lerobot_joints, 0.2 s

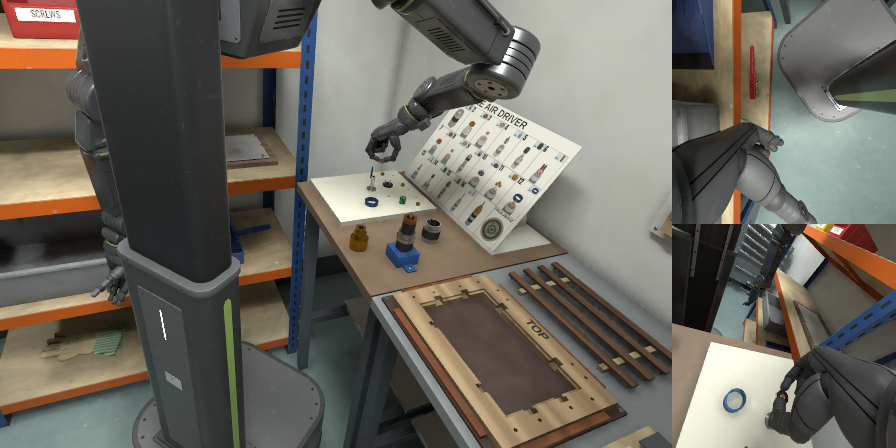R joints 51 44 -86 83 104 -56 -83, 418 -158 924, -3 -3 -100, -29 96 -2, 4, tips 15 26 91, 15 49 93, 5 37 55, -8 35 49, -18 34 45. L joints -25 9 -8 32 10 -25 10, -111 273 624, -81 -5 -58, -56 -18 81, 81, tips 13 10 103, 18 -89 104, 3 -90 105, -11 -90 102, -24 -88 86. Torso joints 926. Base. Camera -521 -512 1375, 75 37 -55, 49 -87 9
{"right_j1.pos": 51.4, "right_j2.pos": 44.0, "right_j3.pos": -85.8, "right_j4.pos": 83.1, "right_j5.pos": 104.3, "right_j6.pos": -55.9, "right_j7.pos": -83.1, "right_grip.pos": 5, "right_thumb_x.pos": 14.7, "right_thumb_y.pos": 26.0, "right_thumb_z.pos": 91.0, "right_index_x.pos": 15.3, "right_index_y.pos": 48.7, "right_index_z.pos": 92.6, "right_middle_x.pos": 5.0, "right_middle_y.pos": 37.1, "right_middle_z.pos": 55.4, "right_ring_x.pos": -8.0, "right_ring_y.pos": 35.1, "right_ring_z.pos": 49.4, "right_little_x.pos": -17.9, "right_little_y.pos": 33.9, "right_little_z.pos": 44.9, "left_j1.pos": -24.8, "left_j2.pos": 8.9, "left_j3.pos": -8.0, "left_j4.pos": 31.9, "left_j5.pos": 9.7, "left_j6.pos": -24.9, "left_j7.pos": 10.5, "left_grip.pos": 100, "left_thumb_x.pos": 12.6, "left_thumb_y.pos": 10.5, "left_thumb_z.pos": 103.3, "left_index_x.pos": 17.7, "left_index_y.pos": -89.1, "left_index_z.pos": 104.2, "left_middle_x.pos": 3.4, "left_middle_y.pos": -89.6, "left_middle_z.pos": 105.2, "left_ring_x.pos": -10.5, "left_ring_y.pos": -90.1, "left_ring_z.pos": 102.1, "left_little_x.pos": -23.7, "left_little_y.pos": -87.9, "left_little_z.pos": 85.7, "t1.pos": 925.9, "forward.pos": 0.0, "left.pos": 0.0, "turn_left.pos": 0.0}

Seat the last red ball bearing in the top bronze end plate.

{"right_j1.pos": 49.3, "right_j2.pos": 55.8, "right_j3.pos": -85.9, "right_j4.pos": 95.6, "right_j5.pos": 104.1, "right_j6.pos": -55.3, "right_j7.pos": -82.2, "right_grip.pos": 0, "right_thumb_x.pos": 15.0, "right_thumb_y.pos": 31.4, "right_thumb_z.pos": 88.6, "right_index_x.pos": 16.3, "right_index_y.pos": 42.6, "right_index_z.pos": 89.4, "right_middle_x.pos": 5.0, "right_middle_y.pos": 37.0, "right_middle_z.pos": 54.1, "right_ring_x.pos": -8.5, "right_ring_y.pos": 35.6, "right_ring_z.pos": 48.2, "right_little_x.pos": -17.7, "right_little_y.pos": 33.9, "right_little_z.pos": 43.6, "left_j1.pos": -24.9, "left_j2.pos": 8.9, "left_j3.pos": -8.0, "left_j4.pos": 32.0, "left_j5.pos": 9.6, "left_j6.pos": -24.9, "left_j7.pos": 10.5, "left_grip.pos": 100, "left_thumb_x.pos": 12.6, "left_thumb_y.pos": 10.4, "left_thumb_z.pos": 103.3, "left_index_x.pos": 17.7, "left_index_y.pos": -89.0, "left_index_z.pos": 104.2, "left_middle_x.pos": 3.4, "left_middle_y.pos": -89.5, "left_middle_z.pos": 105.2, "left_ring_x.pos": -10.5, "left_ring_y.pos": -90.1, "left_ring_z.pos": 102.1, "left_little_x.pos": -23.6, "left_little_y.pos": -87.9, "left_little_z.pos": 85.7, "t1.pos": 925.9, "forward.pos": -0.1, "left.pos": 0.0, "turn_left.pos": 0.0}
